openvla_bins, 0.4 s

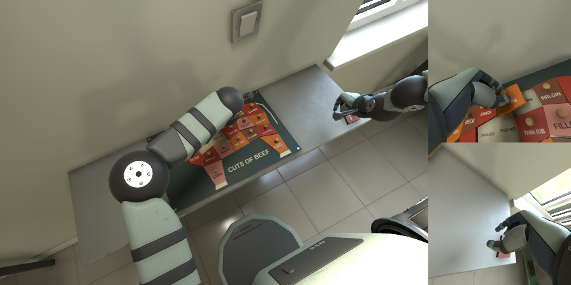R 419 -101 665, 6 41 91, 13 -90 40, 14, tips 13 21 105, 13 58 105, 6 37 62, -9 34 56. L 13 -104 678, 26 22 94, 71 61 -34, 3, tips 12 -27 105, 13 -50 106, 5 -37 60, -8 -34 53. Base. Camera 649, -6 -42 -91

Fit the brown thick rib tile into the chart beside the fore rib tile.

186 113 134 131 145 165 44 128 128 128 128 128 128 128 128 128 128 128 128 145 127 142 129 131 133 0 128 128 128 128 128 128 128 128 128 128 128 128 128 128 128
